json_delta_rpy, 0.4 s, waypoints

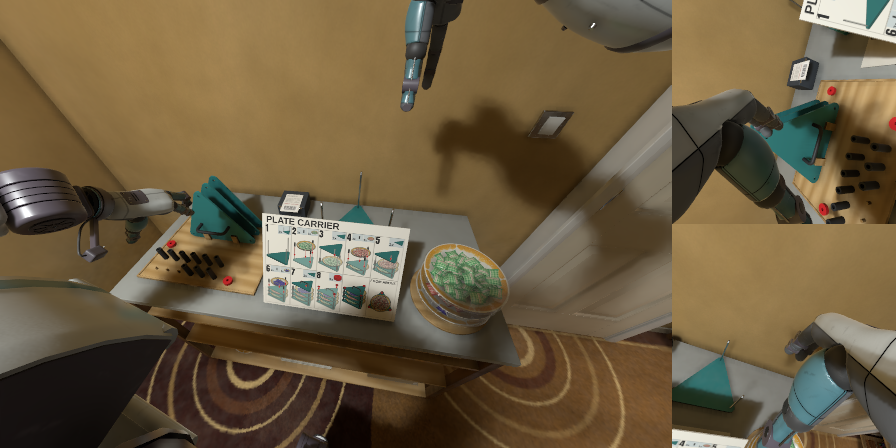R 597 70 590, 0 0 -100, 100 0 0, 119, tips 21 -14 152, 30 130 154, 6 130 155. L 335 622 280, 15 50 -85, -96 29 1, 119, tips 21 14 152, 30 -130 154, 6 -130 154. Base. Head 22 46. Camera 119 30 708, 65 26 -72, 37 -93 0

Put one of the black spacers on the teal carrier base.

{"right": {"position": {"x": -0.2, "y": -0.4, "z": 0.5}, "thumb": {"thumb_x": -0.1, "thumb_y": 0.0, "thumb_z": 0.0}}, "left": {"position": {"x": 0.1, "y": 0.0, "z": 0.0}, "grip": 0.73, "index": {"index_x": -7.9, "index_y": 0.1, "index_z": -1.1}, "middle": {"middle_x": 2.2, "middle_y": 73.4, "middle_z": -51.2}}, "base": {"forward": -0.4, "left": 0.5, "turn_left": 0.0}}
